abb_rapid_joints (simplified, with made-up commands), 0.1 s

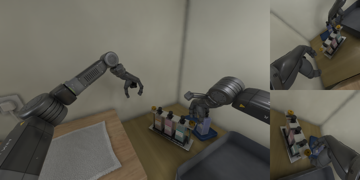R joints 107 20 -84 75 -108 70 -142, 653 -36 943, 0 0 -100, 95 33 0, 36, tips 15 21 122, 27 71 126, 6 72 126, -10 41 64, -22 40 58. L joints 115 45 -79 66 102 -79 -17, 630 282 1041, -1 1 -100, -77 64 1, 54, tips 15 -12 124, 24 -81 125, 6 -81 125, -10 -41 66, -22 -39 60. Torso joints 176. Base. Head 25 14. Camera 172 41 1291, 82 41 -40, 42 -90 -7
T_ROB_R: MoveAbsJ [107.2,20.5,-84.1,75.3,-108.1,70.1,-141.5], v10, fine, tool0;
T_ROB_R: g_MoveTo 35.6;
T_ROB_R: Set_thumb [14.9,21.0,122.1];
T_ROB_R: Set_index [26.9,70.7,126.4];
T_ROB_R: Set_middle [5.5,72.3,126.5];
T_ROB_R: Set_ring [-9.8,41.2,63.9];
T_ROB_R: Set_little [-21.7,39.6,57.9];
T_ROB_L: MoveAbsJ [115.5,45.3,-79.3,65.7,102.2,-79.3,-16.9], v10, fine, tool0;
T_ROB_L: g_MoveTo 54.4;
T_ROB_L: Set_thumb [15.3,-12.0,124.0];
T_ROB_L: Set_index [24.1,-81.4,125.3];
T_ROB_L: Set_middle [6.3,-81.5,125.5];
T_ROB_L: Set_ring [-9.7,-40.7,66.2];
T_ROB_L: Set_little [-21.6,-38.6,59.8];
Set_torso [175.6];
Set_base [0.0,0.0,0.0];
Set_head [25.4,14.4];

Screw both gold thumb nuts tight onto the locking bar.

T_ROB_R: MoveAbsJ [106.9,20.5,-84.2,73.9,-108.2,69.6,-142.2], v100, fine, tool0;
T_ROB_R: g_MoveTo 32.9;
T_ROB_R: Set_thumb [14.9,22.0,122.6];
T_ROB_R: Set_index [25.8,70.8,126.1];
T_ROB_R: Set_middle [5.5,70.8,126.0];
T_ROB_R: Set_ring [-9.8,41.1,65.7];
T_ROB_R: Set_little [-21.7,39.6,59.6];
T_ROB_L: MoveAbsJ [115.5,45.3,-79.3,65.8,102.2,-79.3,-16.8], v10, fine, tool0;
T_ROB_L: g_MoveTo 54.8;
T_ROB_L: Set_thumb [15.1,-11.3,123.7];
T_ROB_L: Set_index [24.7,-81.4,124.9];
T_ROB_L: Set_middle [6.3,-81.7,125.5];
T_ROB_L: Set_little [-21.4,-38.5,59.8];
Set_base [0.0,0.2,0.0];
Set_head [25.2,14.4];
